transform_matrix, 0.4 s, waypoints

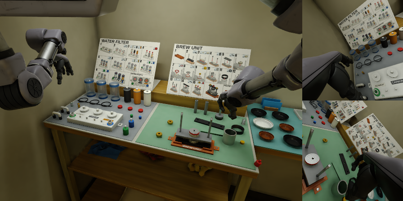R 266 -505 151, 4 -16 -99, 99 14 1, 17, tips 15 24 109, 23 69 110, 5 44 74, -11 40 66, -27 38 60. L 436 223 236, 0 0 -100, -100 0 0, 96, tips 15 12 123, 26 -105 124, 5 -106 125, -16 -106 122, -40 -102 103. Base. Camera -415 -207 569, 88 2 -47, 3 -100 1
right matrix: -0.139 0.990 0.036 0.266 0.977 0.143 -0.161 -0.505 -0.164 0.012 -0.986 0.151; gripper: 0.017; thumb: 0.015 0.024 0.109; index: 0.023 0.069 0.110; middle: 0.005 0.044 0.074; ring: -0.011 0.040 0.066; little: -0.027 0.038 0.060
left matrix: 0.000 -1.000 0.000 0.436 -1.000 0.000 -0.001 0.223 0.001 0.000 -1.000 0.236; gripper: 0.096; thumb: 0.015 0.012 0.123; index: 0.026 -0.105 0.124; middle: 0.005 -0.106 0.125; ring: -0.016 -0.106 0.122; little: -0.040 -0.102 0.103
base: 0.000 0.000 0.000

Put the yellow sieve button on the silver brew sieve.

right matrix: -0.066 0.997 0.029 0.269 0.982 0.070 -0.174 -0.595 -0.176 0.017 -0.984 0.112; gripper: 0.014; thumb: 0.016 0.026 0.108; index: 0.023 0.063 0.108; middle: 0.005 0.044 0.071; ring: -0.011 0.040 0.063; little: -0.027 0.038 0.057
left matrix: 0.000 -1.000 0.000 0.436 -1.000 0.000 0.000 0.224 0.000 0.000 -1.000 0.235
